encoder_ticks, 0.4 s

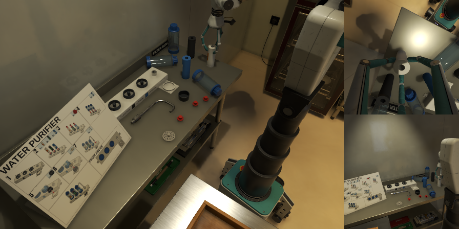R joints 77 52 -96 109 77 -77 -32, 541 -251 106, 0 0 -100, 0 100 0, 38, tips 0 -25 199, 21 13 199, -22 13 199. Torso joints 459. Base. Camera -101 769 884, 45 -49 -74, -73 -68 0
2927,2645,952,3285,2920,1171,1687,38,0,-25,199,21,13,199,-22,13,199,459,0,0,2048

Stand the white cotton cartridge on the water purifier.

3003,2665,978,3325,2990,1103,1691,23,0,-13,196,6,3,194,-5,3,194,460,0,0,2048
